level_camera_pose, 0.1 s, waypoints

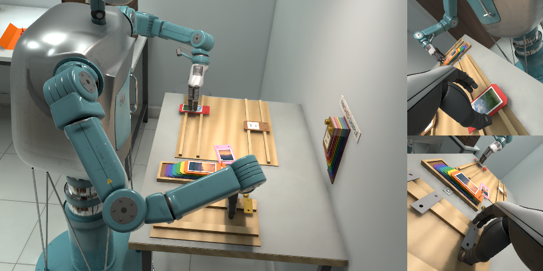R 136 790 840, -1 100 0, 8 0 100, 66, tips 15 7 125, 21 87 126, 4 87 126. L 19 766 1343, 0 100 0, 4 0 100, 64, tips 15 -7 124, 21 -87 125, 4 -87 125. Base. Camera 808, 4 56 83, 100 -7 0
R534698460499600500508500600066t500500500i500500500m500500500 L505692586500600500504500600064t500500500i500500500m500500500 B500500500

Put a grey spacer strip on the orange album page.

R534697460500600501508499600061t500504500i500497500m500495500 L505691586500600500504500600064i500501500
